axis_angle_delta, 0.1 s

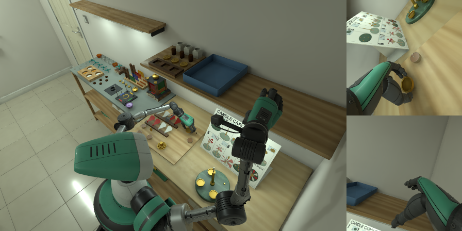R 465 -303 676, 63 44 -64, 73 -4 68, 96, tips 15 -12 123, 21 106 124, 4 106 125, -13 107 122, -28 104 102. L 628 204 34, 18 3 -98, -17 98 0, 50, tips 15 -14 124, 24 -79 125, 6 -79 125, -10 -40 66, -21 -39 60. Base. Camera -23 -514 1133, 43 58 -70, 75 -66 -9

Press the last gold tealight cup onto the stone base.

right position: 0.0 0.0 0.0; index: 0.0 0.0 0.0; middle: 0.0 0.0 0.0; ring: 0.0 0.0 0.0
left position: 0.0 0.0 -0.1; rotation: -0.54 -0.79 -0.28 0.1; thumb: 0.0 0.1 0.0; index: 0.0 -0.1 0.0; middle: 0.0 0.0 0.0; ring: 0.0 0.0 0.0; little: 0.0 0.0 0.0
base: 0.0 0.0 0.0
